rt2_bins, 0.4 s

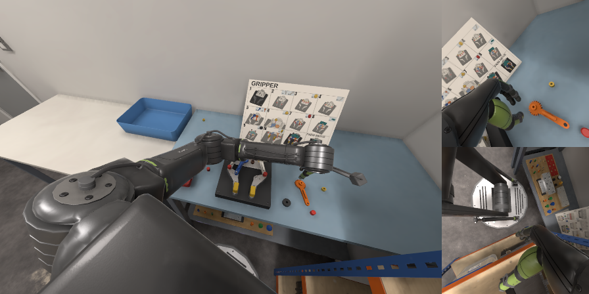R 1 -253 755, -43 -49 -76, 48 59 -65, 96, tips 15 -12 123, 21 106 124, 4 106 125, -13 107 122, -28 104 102. L 503 -61 935, 0 -1 -100, -100 4 0, 22, tips 15 -29 124, 24 -66 126, 6 -65 126, -9 -40 65, -21 -39 59. Base. Head 33 49. Camera 85 40 1425, 55 36 -76, 55 -84 0

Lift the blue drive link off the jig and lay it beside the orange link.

0 128 129 128 128 128 128 0 128 128 128 128 128 128 128 128 128 128 128 128 128 128 128 115 196 135 128 127 75 199 128 128 128 128 128 128 128 128 128 128 128 129 128 128 128 128 128 128 128 128
